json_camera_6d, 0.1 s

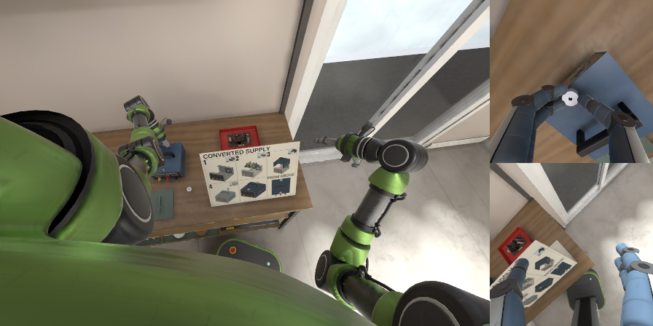R 315 -40 678, 9 4 100, 86 50 -10, 126, tips 0 -75 146, 12 74 147, -12 74 147. L -407 -97 1011, -5 40 92, 71 66 -25, 13, tips 0 16 144, 12 -14 145, -12 -14 146. Base. Camera 1824, 0 -46 -89
{"right": {"position": [0.315, -0.040, 0.678], "rotation": [0.505, -0.863, -0.006, 0.859, 0.503, -0.095], "gripper": 0.126, "thumb": [0.000, -0.075, 0.146], "index": [0.012, 0.074, 0.147], "middle": [-0.012, 0.074, 0.147]}, "left": {"position": [-0.407, -0.097, 1.011], "rotation": [0.700, -0.641, 0.316, 0.712, 0.657, -0.245], "gripper": 0.013, "thumb": [0.000, 0.016, 0.144], "index": [0.012, -0.014, 0.145], "middle": [-0.012, -0.014, 0.146]}, "base": [0.000, 0.000, 0.000]}

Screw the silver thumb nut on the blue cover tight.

{"right": {"position": [0.314, -0.041, 0.678], "rotation": [0.505, -0.863, -0.005, 0.859, 0.503, -0.096], "gripper": 0.126, "thumb": [0.000, -0.075, 0.146], "index": [0.012, 0.074, 0.147], "middle": [-0.012, 0.074, 0.147]}, "left": {"position": [-0.409, -0.098, 1.009], "rotation": [0.994, -0.094, 0.048, 0.105, 0.915, -0.390], "gripper": 0.000, "thumb": [0.000, -0.002, 0.136], "index": [0.012, -0.001, 0.141], "middle": [-0.012, -0.001, 0.140]}, "base": [0.000, 0.000, 0.000]}
